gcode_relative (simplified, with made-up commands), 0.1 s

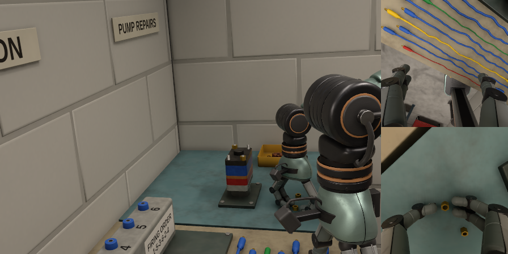R 379 -311 0, -1 0 -100, 53 -85 0, 25, tips 0 -21 129, 12 20 130, -12 21 130. L 545 237 162, 0 0 -100, 0 -100 0, 126, tips 0 75 145, 12 -74 147, -12 -74 147. Base. Camera 789 687 521, -15 -95 -26, -98 18 -8

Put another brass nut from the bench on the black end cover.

T1 G91 G1 X0.0 Y0.0 Z0.0 A0.0 B0.0 C0.0 S16.4
T1 M100 (thumb) 0.0 3.0 0.0
T1 M100 (index) 0.0 -3.0 0.0
T1 M100 (middle) 0.0 -3.0 0.0
